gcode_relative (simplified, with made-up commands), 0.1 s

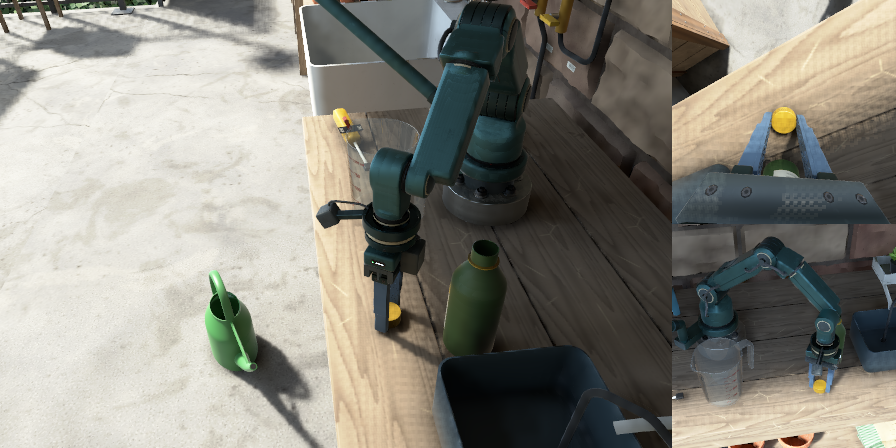R 333 21 15, 0 0 -100, -97 -24 0, 34. Camera 749 290 572, -59 -51 -63, -63 78 -3

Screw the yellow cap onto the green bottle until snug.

G91 G1 X0.0 Y0.0 Z8.7 A0.0 B0.0 C0.5 S24.5
